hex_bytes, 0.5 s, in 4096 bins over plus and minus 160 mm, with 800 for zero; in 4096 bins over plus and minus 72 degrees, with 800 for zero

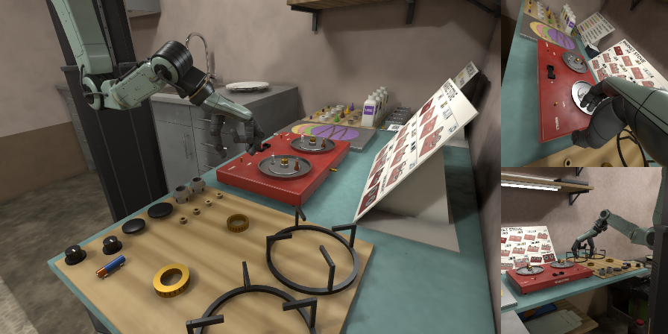R -49 254 647, 3 100 0, 97 -3 25, 55, tips 20 20 149, 31 93 150, 8 95 150, -13 48 80. Base. Camera 373, -2 43 90, 100 4 0

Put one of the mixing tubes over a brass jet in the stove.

87C34497E81881374A8A98008178008007D580080F805800800800800800800800
